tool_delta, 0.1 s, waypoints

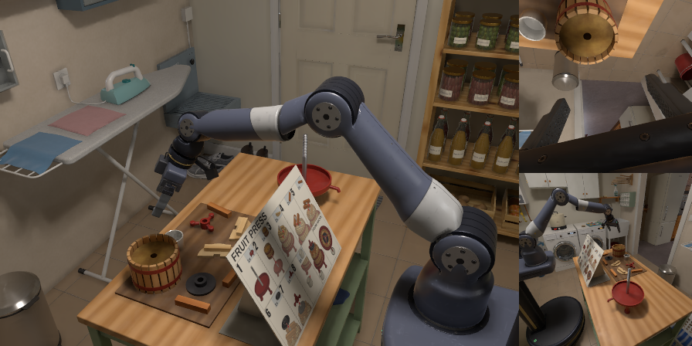R -269 655 951, -50 86 -5, 9 -1 -100, 97. Base. Camera 942, -2 52 85, 100 3 0

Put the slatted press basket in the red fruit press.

R513481591500499500489 B500500500
